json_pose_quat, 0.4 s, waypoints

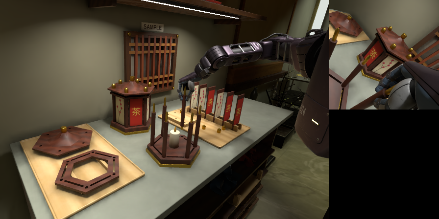R 418 -352 200, 3 0 -100, 96 -26 3, 8, tips 13 28 104, 21 48 106, 4 48 105, -8 35 48, -18 35 43. Base. Camera 293 394 446, 25 -89 -37, -96 -29 6
{"arm": {"position": [0.418, -0.352, 0.200], "rotation": [0.010, 0.794, 0.607, 0.011], "gripper": 0.008, "thumb": [0.013, 0.028, 0.104], "index": [0.021, 0.048, 0.106], "middle": [0.004, 0.048, 0.105], "ring": [-0.008, 0.035, 0.048], "little": [-0.018, 0.035, 0.043]}, "base": [0.000, 0.000, 0.000]}

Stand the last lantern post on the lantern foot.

{"arm": {"position": [0.407, -0.333, 0.184], "rotation": [0.007, 0.794, 0.608, 0.010], "gripper": 0.000, "thumb": [0.015, 0.042, 0.099], "index": [0.019, 0.040, 0.103], "middle": [0.004, 0.042, 0.102], "little": [-0.018, 0.034, 0.044]}, "base": [0.001, 0.000, 0.000]}
